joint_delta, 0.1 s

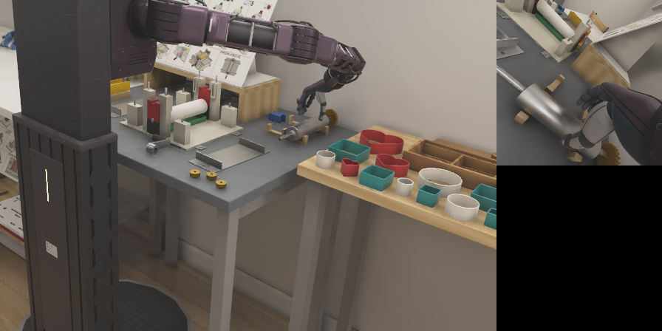R joints 81 48 -101 51 135 -75 -99, 533 -296 891, 0 0 -100, -1 100 0, 55, tips 13 6 104, 18 73 105, 3 73 105, -11 73 102, -23 74 92. Torso joints 673. Base. Camera -863 -1088 1415, 74 53 -40, 61 -79 8

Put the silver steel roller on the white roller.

R479483484468521513469501t500500500i500500500m500500500r500500500l500501500 T501 B500500500
